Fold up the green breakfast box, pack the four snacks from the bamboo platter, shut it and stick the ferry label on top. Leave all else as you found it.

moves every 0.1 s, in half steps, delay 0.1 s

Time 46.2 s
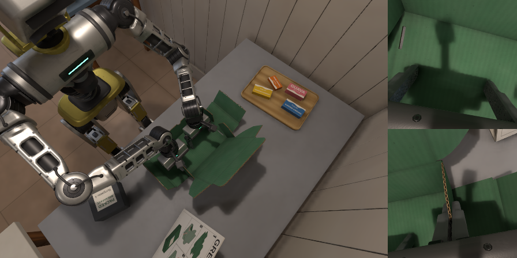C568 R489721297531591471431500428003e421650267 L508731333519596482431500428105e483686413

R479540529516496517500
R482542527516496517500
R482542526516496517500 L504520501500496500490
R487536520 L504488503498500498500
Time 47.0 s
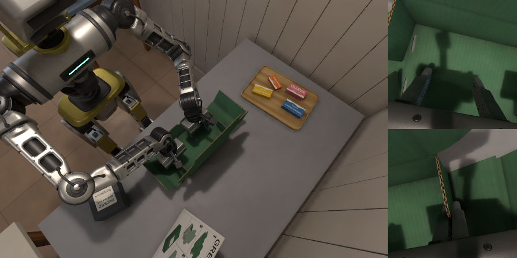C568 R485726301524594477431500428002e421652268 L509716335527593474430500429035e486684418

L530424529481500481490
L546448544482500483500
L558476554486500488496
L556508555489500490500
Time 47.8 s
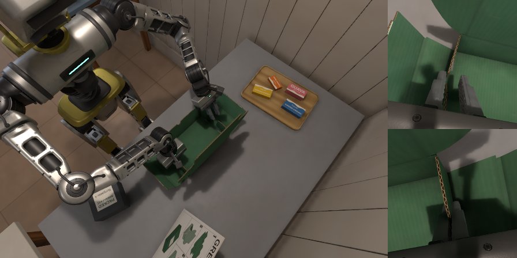C568 R485726301524594477431500428002e421652268 L524708350541582460430500429021e484674441

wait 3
L502504498
hold
L502504498
hold
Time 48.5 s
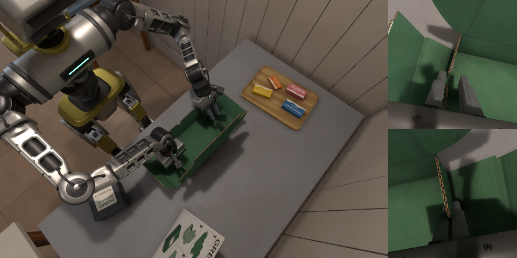C568 R485726301524594477431500428002e421652268 L524709350541582460430500429021e484674441

L502502498
hold
L500514500
L499534504
L497550506
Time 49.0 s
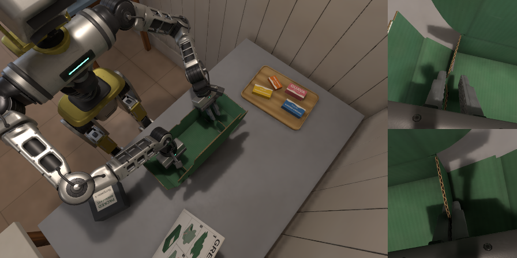C568 R485726301524594477431500428002e421652268 L524710350541582460430500429021e483675442

L497554504
L500552502
L502552500
L505544497
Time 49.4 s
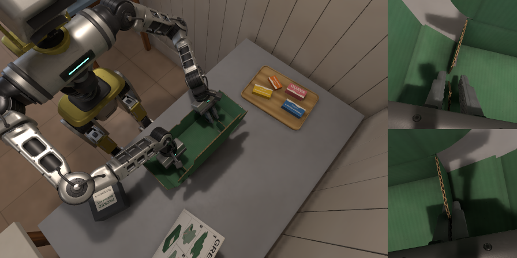C568 R485726301524594477431500428002e421652268 L524721351541582460430500429021e479678442

L509528491
L514514486
L515510484
L513512484500500500492
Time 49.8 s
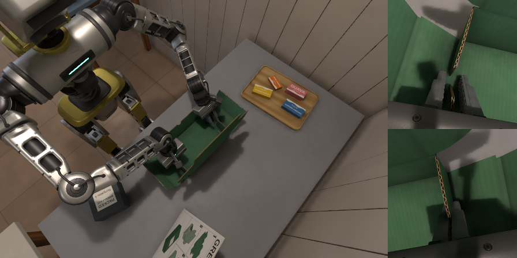C568 R485726301524594477431500428002e421652268 L526726349541582460430500429021e479680438

L511514481
L508514485
hold
hold
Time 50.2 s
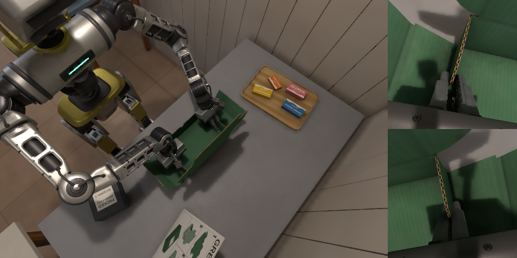C568 R485726301524594477431500428002e421652268 L528728346541582460430500429013e480681435

hold
L500506500500498500486
hold
L500506500
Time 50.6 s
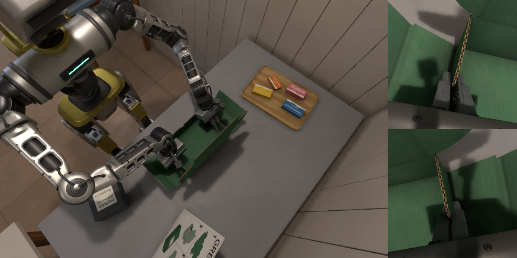C568 R485726301524594477431500428002e421652268 L528728346541582460430500428002e480681435

hold
hold
hold
R499516508507496507520
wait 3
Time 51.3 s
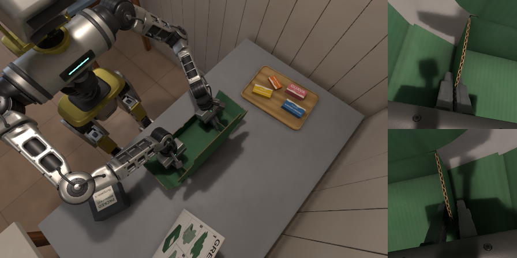C568 R485728302522595479432500427022e421653269 L528728346541582461430500428002e480682435

R500474500500500498500
R502430498495500495500
R503396496491502493500
R502388498491502491500e503440480
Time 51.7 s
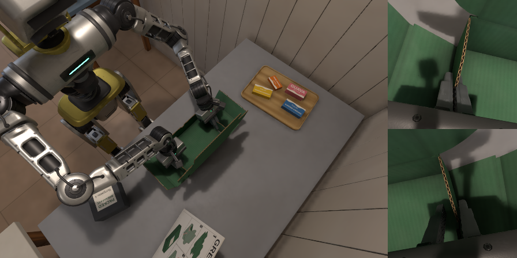C568 R485719302524594478432500427022e421647266 L528728346541582460430500428002e480682435

R490400484491502491497 Le503496505
R472420461489502490500
R451448436489502492497
R437474421489502492500
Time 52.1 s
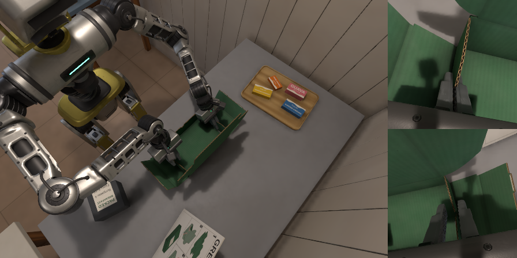C568 R481699296531590471431500428016e415637258 L528728346541582460430500428002e481681435

R430492416491502493497
R428502414491502493500e399488450
R440528428499502496500e409498463
R463564452512500504500e436518482
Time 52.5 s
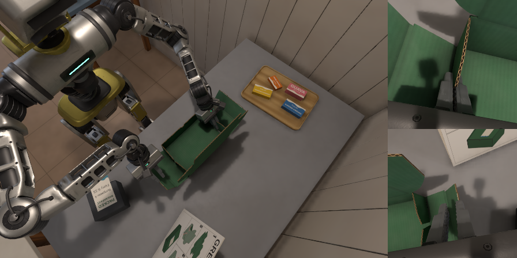C568 R467697278536586465430500428013e395635247 L528728346541582461430500428002e481681435

R489574482522500503514e462530494
R516552513528500492500e480526499
R534524532529500480517
R537508536528500476500
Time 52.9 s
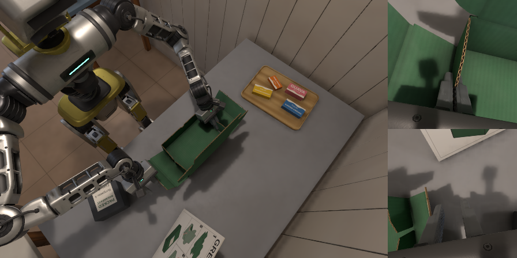C568 R466709276538590480431514429040e389641246 L528728346541582461430500428002e481681435

R535504534528498474514
R535504536529498472500
R532510531527500472513
R528516529526500474500
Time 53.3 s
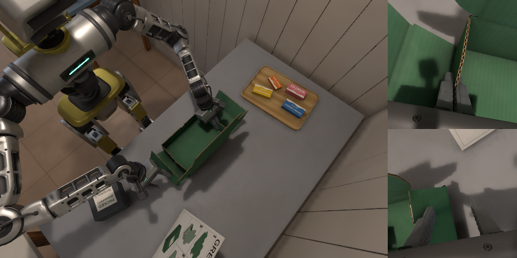C568 R473710284555583498436541435068e384647247 L528728346541582461430500428002e481681435

R530518527526500474510
R534518532524500473500
R541512537519500481493
R546502546509498491500e538524516
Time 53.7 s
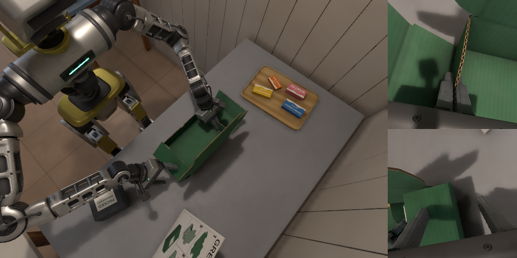C568 R480713290570570513446564445078e382656249 L528728346541582461430500428002e481681435

R551492548502498498496e558512517
R551484550498500502500e566506518
R539492538491500509494
R521512520481500519500
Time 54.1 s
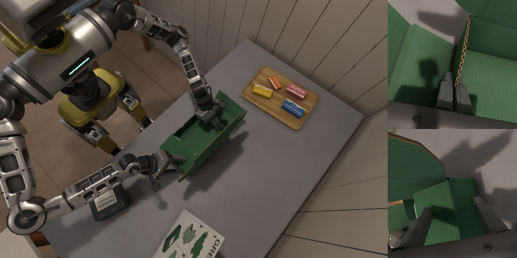C568 R490711301571569514447566446061e395657253 L528728346541582461430500428002e481681435

R509524507474500526494
R502530502473500528500
R501532504475498529493
R500532500473500528500
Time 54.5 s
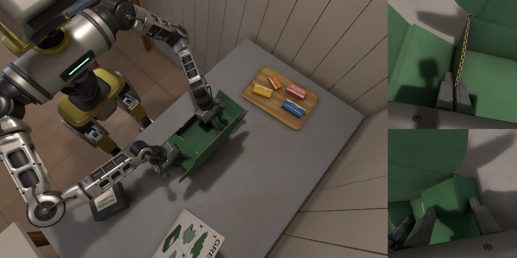C568 R491715302557582499437544436049e407654258 L528728346541582461430500428002e481681435

R500534500473500528490e560488534
R497536495473500528489
R493536495475498529490
R486542488475500529476
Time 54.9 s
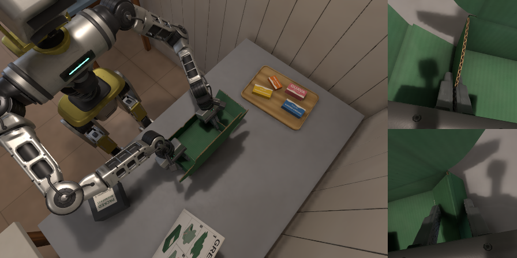C568 R490721301540590481431516430030e418652266 L528728346541582461431500428002e481681435

R488542488480500521500 L496508497498502500500
R491546493
R493540493499500504500
hold
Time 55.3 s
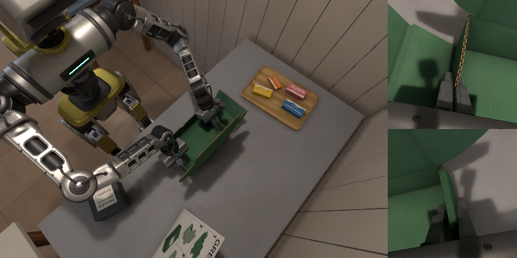C568 R488727300530591471430500428015e422654270 L528728346541582460430500428002e481681435

hold
R497510495502500500497
R497510495500500500493
R497508495500500502493
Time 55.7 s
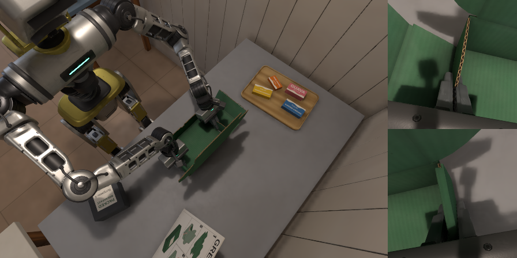C568 R488728299529591471430500429011e421654270 L528728346541582460430500428002e481681435

R500508498500500502495
R500508498500500500495
hold
hold
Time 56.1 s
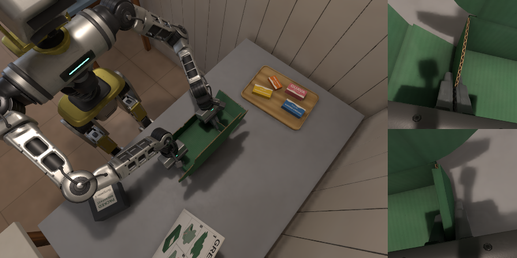C568 R488728299529591471430500428008e421654270 L528728346541582460430500428002e481681435

hold
hold
hold
hold
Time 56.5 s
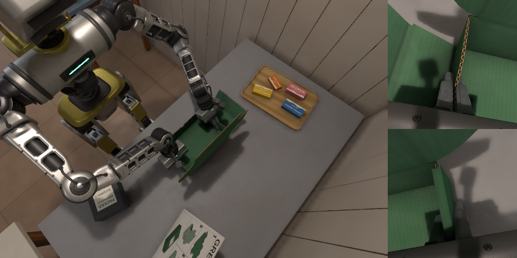C568 R488728299529591471430500428008e421654270 L528728346541582460430500428002e481681435

R500508500 L498508500498500500520
hold
hold
L500506500
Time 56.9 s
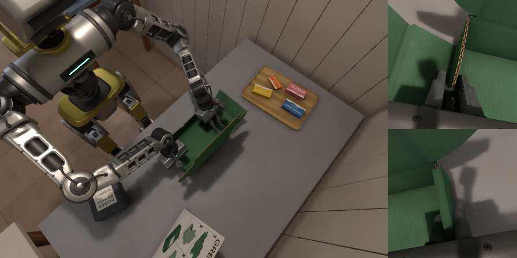C568 R488728299529591471430500428008e421654270 L528728346541582460430500428022e481681435

L500498500
L500460500500500500500
L502412500
L502388500502500500500
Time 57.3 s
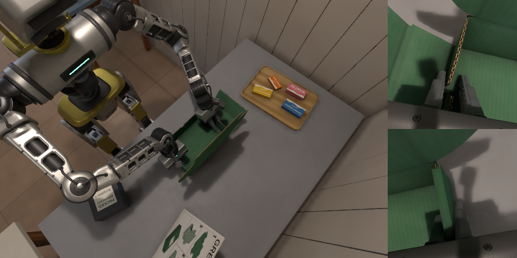C568 R488728299529591471430500428008e421654270 L528722346540582460430500429022e483678436

L504390503502500500497
L526406518502500502500
L549426536504500503496
L573458554504500503500
